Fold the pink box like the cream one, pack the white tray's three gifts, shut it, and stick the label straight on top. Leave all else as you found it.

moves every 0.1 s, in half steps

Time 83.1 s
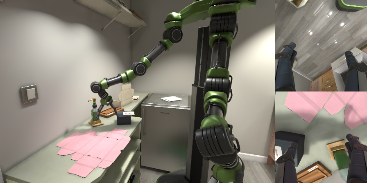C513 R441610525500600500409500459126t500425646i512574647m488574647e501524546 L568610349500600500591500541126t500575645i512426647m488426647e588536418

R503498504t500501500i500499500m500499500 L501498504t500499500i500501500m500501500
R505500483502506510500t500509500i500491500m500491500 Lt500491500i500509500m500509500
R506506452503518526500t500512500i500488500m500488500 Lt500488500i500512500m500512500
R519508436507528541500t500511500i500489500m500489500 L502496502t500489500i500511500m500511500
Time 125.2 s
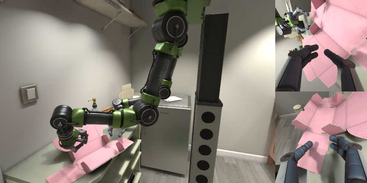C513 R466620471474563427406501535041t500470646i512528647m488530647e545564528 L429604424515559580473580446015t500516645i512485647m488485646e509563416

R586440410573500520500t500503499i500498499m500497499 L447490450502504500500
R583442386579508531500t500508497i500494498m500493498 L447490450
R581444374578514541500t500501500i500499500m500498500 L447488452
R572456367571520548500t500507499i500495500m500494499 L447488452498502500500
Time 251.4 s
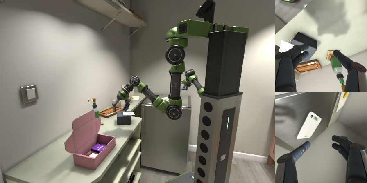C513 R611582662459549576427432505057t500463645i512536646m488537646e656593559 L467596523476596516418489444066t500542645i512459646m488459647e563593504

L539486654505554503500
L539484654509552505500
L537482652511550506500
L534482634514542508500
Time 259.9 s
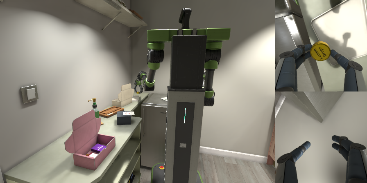C513 R669582678511550586444432546057t500463645i512536646m488537646e645593569 L501610724503600495419506558046t500531645i512468647m488468647e527576634

L661456490553526501500
L657454491563518503500
L637458494559512502500
L611466499545508500500
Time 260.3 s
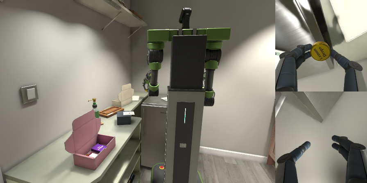C513 R669582678511549586444432546057t500463645i512536646m488537646e645593569 L528603723503596527427483566046t500531645i512468647m488468647e536586617

L569480502526504499500
L535492502
hold
L502498498502500498500
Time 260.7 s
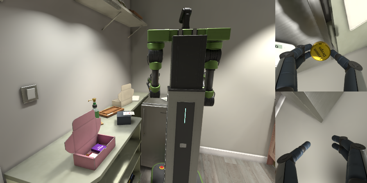C513 R669582678511550586444432546057t500463645i512536646m488537646e645593569 L537600724503593538428476565046t500531645i512468647m488468647e539587613

hold
hold
hold
hold
L498500498
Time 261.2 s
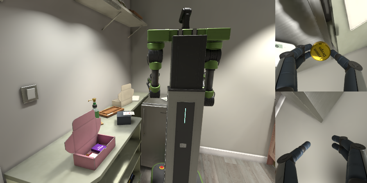C513 R669582678511549586444432546057t500463645i512536646m488537646e645593569 L537600724504592538428476565046t500531645i512468647m488468647e539587612

L498500498
Li500509498
hold
hold
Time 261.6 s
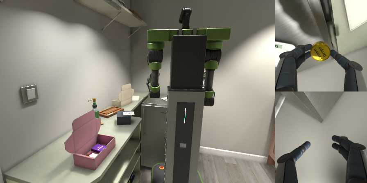C513 R669582678511549586444432546057t500463645i512536646m488537646e645593569 L536600724504592538428476565046t500531645i512469647m488468647e539587612

R500496498 L500496498
R500486498e500488502 L500486498e500486502
R500472498e500474502 L500472498e500472502
R500456498e500458502 L500456498e500456502
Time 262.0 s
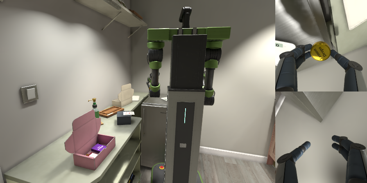C513 R669579678511549586444432546057t500463645i512536646m488537646e645592569 L536598724504592538428476565046t500531645i512469647m488468647e539586613

R499444496e501450504 L500444498e501448504
R499436496e502446510 L500434498e501444506
R500438498e501446508 L500436498e501444506
R500440498e501446508 L500438498e501444506
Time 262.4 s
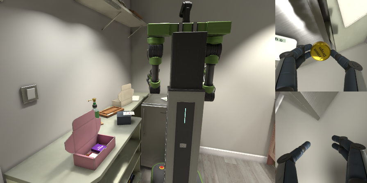C513 R669569678511549586444432546057t500463645i512536646m488537646e645583570 L536587724504592538428476565046t500531645i512469647m488468647e539577613

R500444498e501446504 L500442498e501446504
R500446498e500448500 L500446498e500446502
R500446498e500448502 L502446498e500446502
R500446498e500448502 L502446498e500446502
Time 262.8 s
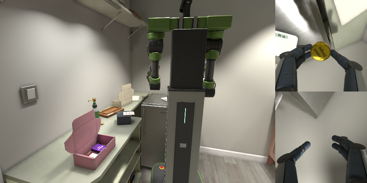C513 R669560678511549586444432546057t500463645i512536646m488537646e645574570 L536578724504592538428476565046t500531645i512469647m488468647e539568613

R502448498e500448502 L500448498e500446502
R502448498e500448500 L500448498e500446502
R500448498e500448500 L500448498e500446502
R500446498e500448502 L500446498e500446502
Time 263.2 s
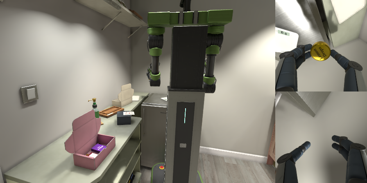C513 R669551678511549586444432546057t500463645i512536646m488537646e645565570 L536569724504592538428476565046t500531645i512469647m488468647e539559613

R499450496e500448500 L500450498e500448500
R499458496e499448494 L499458496e500450498
R499474496e499462492 L499472496e499462496
hold
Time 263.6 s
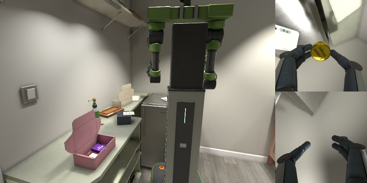C513 R669545678511550586444432546057t500463645i512536646m488537646e645556569 L536563724504592538428476565046t500531645i512469647m488468647e539551613

R500496498
hold
hold
B497500504
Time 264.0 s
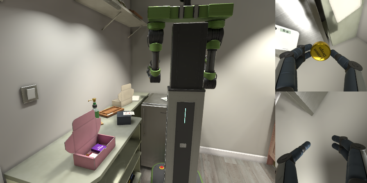C513 R669545678510550586444432546057t500463645i512536646m488537646e645556569 L536563724504592538428476565046t500531645i512469647m488468647e539550612

B490499514
B478497530
B467496545
B458494557
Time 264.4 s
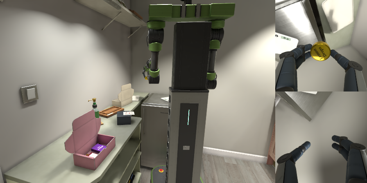C513 R656545676502550587439432540057t500463645i512536646m488537646e644556564 L520563708500593538422476557046t500531645i512469647m488468647e534550599

B452493565
B449492571
B449492572
B451492568
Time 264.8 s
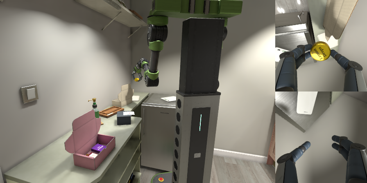C513 R631544664484549585432432526057t500463645i512536646m488537646e642556554 L491563667492592538411476540046t500531645i512469647m488468647e528550566

B456493561
B464495551
B474496538
B485498522
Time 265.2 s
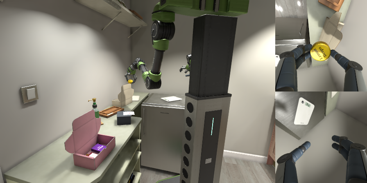C513 R617544654472549582429431517057t500463645i512536646m488537646e643556547 L478562638487592537407476527046t500531645i512469647m488468647e528550541

B494500509
L499504508498500500500 B498504508
B496508516
B492512527
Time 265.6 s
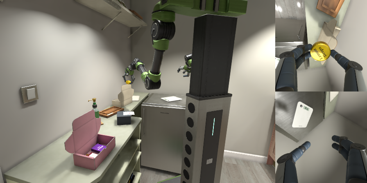C513 R610546655469550581429431515057t500463645i512536646m488537646e641556546 L472564634485593535406476524046t500531645i512469647m488468647e526550536

B488516537
B484520547
B481523555
B480525562
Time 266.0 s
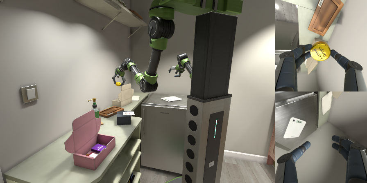C513 R583544644457549576427431504057t500463645i512536646m488537646e631556542 L449563602481592533403476510046t500531645i512469647m488468647e518550517

B478528569
B476530574
B475531577
B474532580
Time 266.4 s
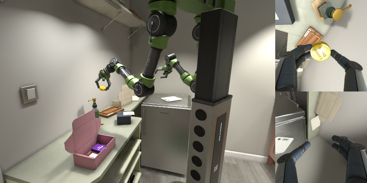C513 R544545623442550564428432488057t500463645i512536646m488537646e614556535 L423563553474593527404476488046t500531645i512469647m488468647e510550486

B474533581
B473533581
B474532579
B475531576
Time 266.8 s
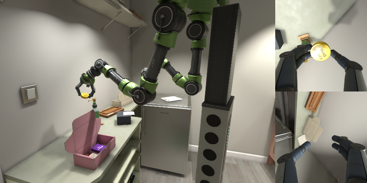C513 R510544590428549549433432471057t500463645i512536646m488537646e599556522 L409563493468592521409477465046t500531645i512469647m488468647e510550449

B477529572
B479527567
B481524560
B483521552
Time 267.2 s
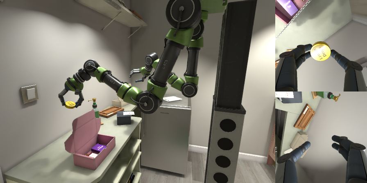C513 R489545560420549534440432458057t500463645i512536646m488537646e589556509 L408563445465592514418477449046t500531645i512469647m488468647e516550420

B486518543
B490514534
B493510524
B496506514
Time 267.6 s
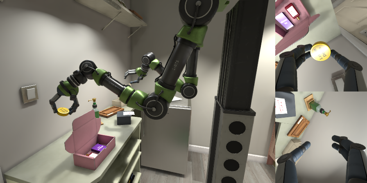C513 R481544543417549526444432453057t500463645i512536646m488537646e584556501 L412563422464592511423477441046t500531645i512469647m488468647e521550405

hold
hold
hold
hold
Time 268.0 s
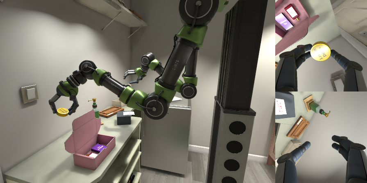C513 R480545544417550526444432453057t500463645i512536646m488537646e584556501 L411563422464593511423476441046t500531645i512469647m488468647e522550404

hold
hold
hold
hold
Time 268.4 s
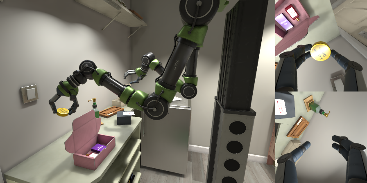C513 R481545543417549526444432453057t500463645i512536646m488537646e584556501 L412563421463592511423476441046t500531645i512469647m488468647e522550404

hold
L533494504502494498500
L568492508505486493500
L609502517506478489500
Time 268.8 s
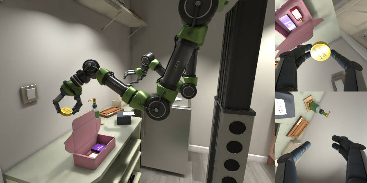C513 R480545543417550526444432453057t500463645i512536646m488537646e584556501 L418562422465593510425479437046t500532645i512469647m488468647e524551404

L631516528509470484500
L635546541511466480500
L625572551510464476500
L598602560509462472500
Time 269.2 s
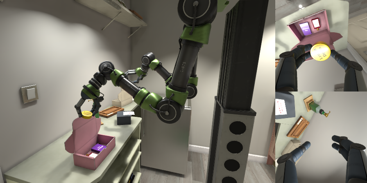C513 R481545543417549526444431453057t500463645i512536646m488537646e584556501 L440571429474596510437491423046t500532645i512469647m488468647e535554403

L572620564509460470500
L544636565507458468500
L523638563503458469500
L514624554499462472500
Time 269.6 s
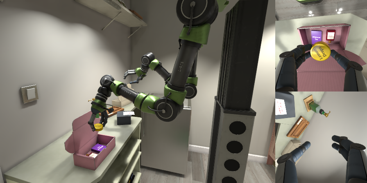C513 R481545543417549526444432453057t500463645i512536646m488537646e584556501 L447594440489599508457503410046t500532645i512469647m488468647e535553406

L512600543496466478500
L509562527496478487500
hold
L502506502500496498500
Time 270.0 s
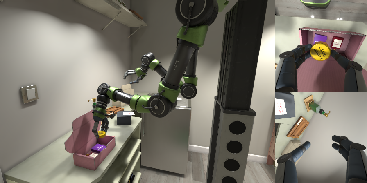C513 R481545544417550526444432453057t500463645i512536646m488537646e584556501 L448604445496600505469503405046t500532645i512469647m488468647e528551411

L504500499
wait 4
R502498498
L502498498
hold
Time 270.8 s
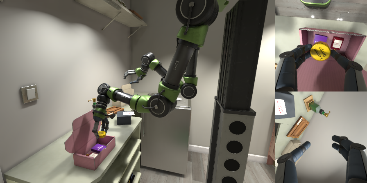C513 R481545543417549526444432453057t500463645i512536646m488537646e584556501 L449605445496600505470504405046t500532645i512469647m488468647e528551411

hold
hold
L486530502502500500500
L471564507504500499500
L471592511
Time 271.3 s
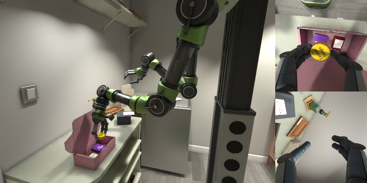C513 R481545543417549526444431453057t500463645i512536646m488537646e584556501 L447609445497600506470505405046t500532645i512469647m488468647e526550412

L484598515504500499500
L498578513
L503550508t500494499i500507498m500505499
L503524504t500498500i500502500m500502500
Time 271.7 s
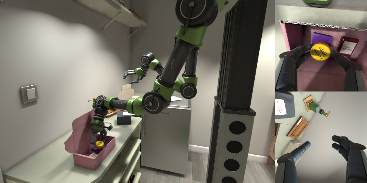C513 R480545543417550526444432453057t500463645i512536646m488537646e584556501 L444623448497600507470506405046t500532645i512469646m488468647e523548414

Lt500501500i500499500m500499500
Lt500502500i500498500m500498500
Lt500503500i500497500m500496500
Lt500504500i500496500m500495500
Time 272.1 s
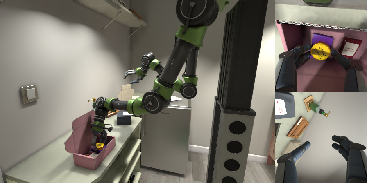C513 R481545543417549526444432453057t500463645i512536646m488537646e584556501 L444625448497600507470506405051t500534645i512467647m488466647e522548415

Lt500507500i500493500m500494500
hold
hold
hold
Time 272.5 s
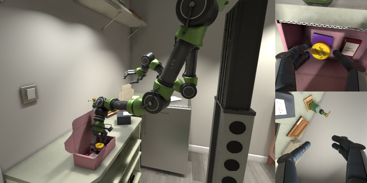C513 R481545543417549526444432453057t500463645i512536646m488537646e584556501 L444625448497600507470506405064t500541645i512460647m488461647e522548415

hold
hold
Lm500501500
Lt500496500i500503500m500503500
Lt500498500i500502500m500501500
Lt500496500i500503500m500503500
Lt500501500i500501500m500500499
Lt500501500
Lt500501500m500499500
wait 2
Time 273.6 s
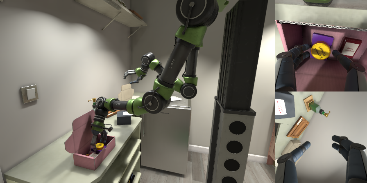C513 R481545543417549526444432453057t500463645i512536646m488537646e584556501 L444625448497600507470506405060t500539645i512462647m488462647e522548415

R497512470499492496500t500491500i500509500m500508500 L501468494
R489528439497482494500t500486500i500514500m500514500 L499436484502500502500
R483546403496472489500m500512500 L491400463513494506500
R479556380494464487500t500493500 L485388438528488511500t500504500i500496500m500496500
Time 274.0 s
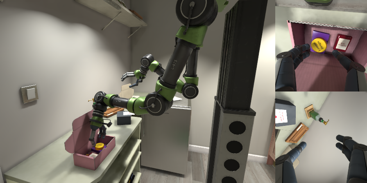C513 R478550533417553516447433448081t500450645i512549646m488548647e586556500 L443613445495599511471510405060t500539645i512462647m488462647e525549412

R476562364493460485500 L479396404547484516500t500512500i500488500m500488500
R473566359493458483500 L476418374564484515500i500488500
R473568359493458483500 L470438355573488510500t500508500
R471568359493458483500 L462450350576494503500
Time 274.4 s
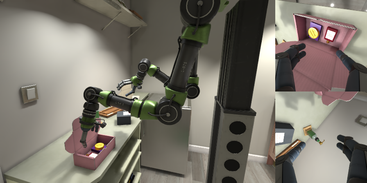C513 R473562509421561495454436439084t500449645i512550646m488550647e586556500 L438600425487588546478542412083t500550646i512451647m488451647e534553400

R471568359493458483500 L446458355572498493500
R471566361493460485500 L426462369566500484500
R471566361495460483500 L399462402554496474500
R472566363495460483500 L382464442541490470500
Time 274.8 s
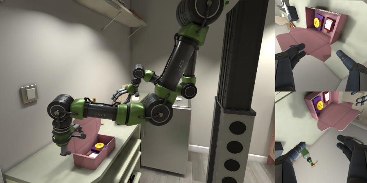C513 R469572487430567477462437432084t500449645i512550646m488550647e581556500 L427594407493568573483571432084t500551646i512450647m488450647e520549390

R471566361495460483500 L386472488526482473500
R472568363493460483500 L408482518513478481500
R474566362493460483500 L446490526504482489500
R474566362495460485500
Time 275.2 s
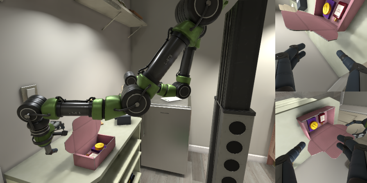C513 R463586460447574458474439425084t500449645i512550646m488550647e570554496 L409590407493560580500580440084t500551646i512450647m488450647e500539386

R474564362495462485500
R474564362497464484500
R475556379497468484500
R481546402498474486500
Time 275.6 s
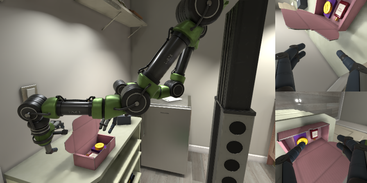C513 R458597437464577448484440422084t500449645i512550646m488550647e556550488 L409590407492560580501580440084t500551646i512450647m488450647e499538386

R488528441499484492500
R497512472
hold
L505496503
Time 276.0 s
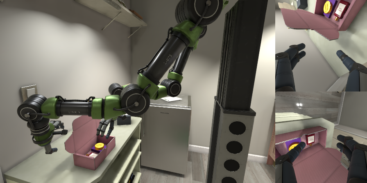C513 R457599431468578446486440421084t500449645i512550646m488550647e551548485 L409590407492560580501580440084t500551646i512450647m488450647e499538386

hold
hold
hold
hold
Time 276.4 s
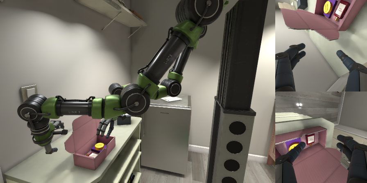C513 R457599431468578446486440421084t500449645i512550646m488550647e551548484 L409590407492560580501580440084t500551646i512450647m488450647e499538386

R501498504
hold
hold
hold
hold
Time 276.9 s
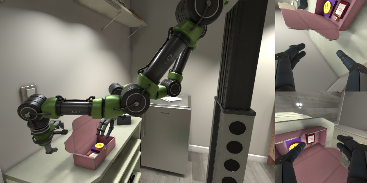C513 R457599431468578446486440421084t500449645i512550646m488550647e551548485 L409590407492560580501580440084t500551646i512450647m488450647e499538386

R502520502 L506498501501502504500
R502540502 L509498503501504506500
R504550501 L513498514
R504544501 L513500528501504504500
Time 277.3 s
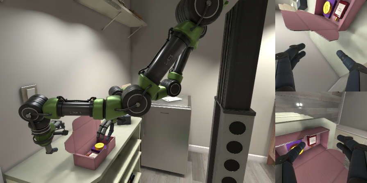C513 R457605431468578446486440421084t500449645i512550646m488550647e551548485 L410590408492560580498580440084t500551646i512450647m488450647e501539387

R504538501 L515504550500500500500
R504534501 L515506562500498498500
R504530499 L511506553
R504526497t500495501
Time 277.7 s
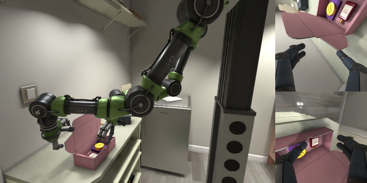C513 R457608432467578447486441421078t500455644i512550646m488550647e550548484 L413591417492560580499580440084t500551646i512450647m488450647e503541390

Rt500492501
Rt500490501
Rt500488501
Rt500486501
